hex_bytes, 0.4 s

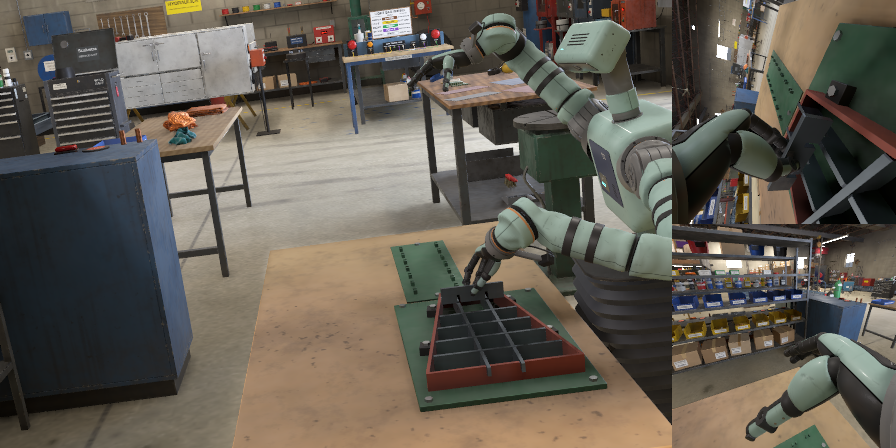R 187 214 1967, -57 67 -48, -71 -10 69, 81, tips 13 -10 103, 18 89 104, 3 90 105. L 198 575 1576, -48 88 2, 15 10 -98, 1, tips 12 -31 104, 18 -44 106, 3 -47 105. Base. Camera 646, -3 25 97, 99 13 0

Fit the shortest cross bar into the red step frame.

80080080080080080000080080080080080080080080080084380286A8037E57A3FFF800800800800800800800800800800800800
